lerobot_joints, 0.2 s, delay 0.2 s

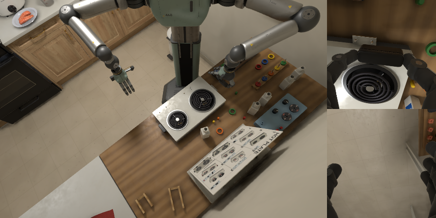R joints 94 71 -111 125 -75 -8 104, 388 -342 183, 0 0 -100, 78 62 0, 115, tips 0 -67 145, 23 66 147, 0 66 147, -23 66 147. L joints 91 64 -116 135 -71 -14 24, 321 274 154, -5 -3 -100, 68 73 -6, 59, tips 0 37 144, 23 -103 128, 0 -39 147, -23 -103 128. Torso joints 914. Base. Camera 963 122 1204, -38 -17 -91, -13 98 -13
{"right_j1.pos": 94.4, "right_j2.pos": 70.6, "right_j3.pos": -110.8, "right_j4.pos": 125.0, "right_j5.pos": -75.2, "right_j6.pos": -8.4, "right_j7.pos": 104.4, "right_grip.pos": 91, "right_thumb_x.pos": 0.0, "right_thumb_y.pos": -66.7, "right_thumb_z.pos": 144.8, "right_index_x.pos": 23.0, "right_index_y.pos": 65.5, "right_index_z.pos": 146.7, "right_middle_x.pos": 0.0, "right_middle_y.pos": 65.7, "right_middle_z.pos": 146.7, "right_ring_x.pos": -23.0, "right_ring_y.pos": 65.5, "right_ring_z.pos": 146.9, "left_j1.pos": 90.8, "left_j2.pos": 63.9, "left_j3.pos": -116.1, "left_j4.pos": 134.6, "left_j5.pos": -70.6, "left_j6.pos": -13.8, "left_j7.pos": 24.3, "left_grip.pos": 47, "left_thumb_x.pos": 0.0, "left_thumb_y.pos": 37.4, "left_thumb_z.pos": 144.2, "left_index_x.pos": 23.0, "left_index_y.pos": -103.3, "left_index_z.pos": 128.4, "left_middle_x.pos": 0.0, "left_middle_y.pos": -38.9, "left_middle_z.pos": 147.4, "left_ring_x.pos": -23.0, "left_ring_y.pos": -103.3, "left_ring_z.pos": 128.4, "t1.pos": 913.9, "forward.pos": 0.0, "left.pos": 0.0, "turn_left.pos": 0.0}

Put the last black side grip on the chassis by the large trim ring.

{"right_j1.pos": 94.4, "right_j2.pos": 70.6, "right_j3.pos": -110.8, "right_j4.pos": 125.2, "right_j5.pos": -75.2, "right_j6.pos": -8.5, "right_j7.pos": 104.6, "right_grip.pos": 91, "right_thumb_x.pos": 0.0, "right_thumb_y.pos": -66.8, "right_thumb_z.pos": 144.7, "right_index_x.pos": 23.0, "right_index_y.pos": 64.9, "right_index_z.pos": 146.6, "right_middle_x.pos": 0.0, "right_middle_y.pos": 66.3, "right_middle_z.pos": 146.9, "right_ring_x.pos": -23.0, "right_ring_y.pos": 64.6, "right_ring_z.pos": 146.8, "left_j1.pos": 80.9, "left_j2.pos": 53.3, "left_j3.pos": -117.0, "left_j4.pos": 130.4, "left_j5.pos": -64.8, "left_j6.pos": -22.0, "left_j7.pos": 28.6, "left_grip.pos": 35, "left_thumb_x.pos": 0.0, "left_thumb_y.pos": 26.2, "left_thumb_z.pos": 142.1, "left_index_x.pos": 23.0, "left_index_y.pos": -102.8, "left_index_z.pos": 128.3, "left_middle_x.pos": 0.0, "left_middle_y.pos": -22.8, "left_middle_z.pos": 145.1, "left_ring_x.pos": -23.0, "left_ring_y.pos": -102.8, "left_ring_z.pos": 128.3, "t1.pos": 914.1, "forward.pos": 0.0, "left.pos": -0.1, "turn_left.pos": 0.0}
